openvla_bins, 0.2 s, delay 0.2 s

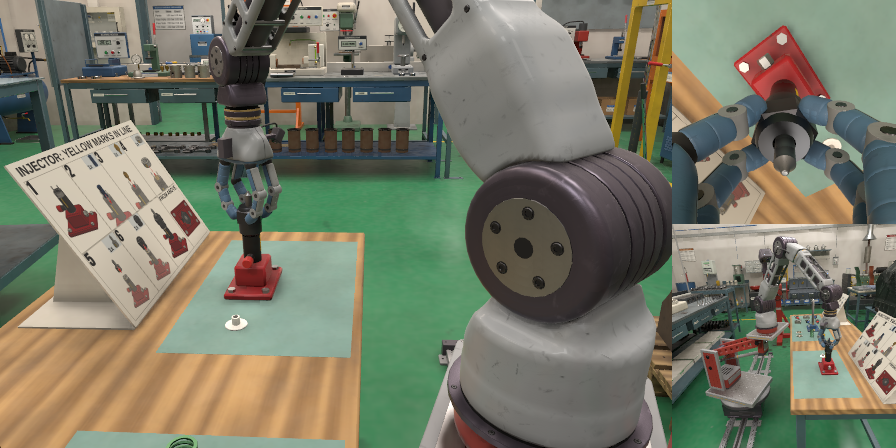R -152 -23 903, 1 94 34, 80 20 -57, 21, tips 20 -19 146, 18 18 146, -18 20 146, -18 -18 146. Base. Camera 432, -1 -94 -34

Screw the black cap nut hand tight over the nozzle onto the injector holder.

128 128 128 128 128 128 46 128 128 128 128 130 128 128 130 128 128 126 128 128 128 128
